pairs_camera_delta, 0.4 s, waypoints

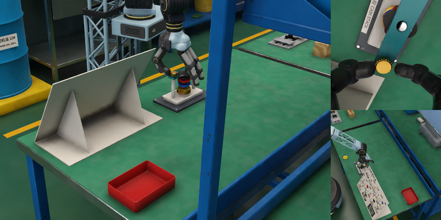R 34 -134 1656, 1 89 46, 93 16 -34, 28, tips 0 -28 158, 30 96 176, 0 23 160, -30 97 176. Base. Camera 1640, 2 -88 -47

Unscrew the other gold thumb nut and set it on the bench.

position x=-2 y=-1 z=+2 rotation rx=-0.9 ry=+39.6 rz=+21.1 grip=+2 thumb thumb_x=+0 thumb_y=+0 thumb_z=+0 index index_x=+0 index_y=+20 index_z=-12 middle middle_x=+0 middle_y=+1 middle_z=+0 ring ring_x=+0 ring_y=+20 ring_z=-13 | base forward=+0 left=+0 turn_left=+0.0
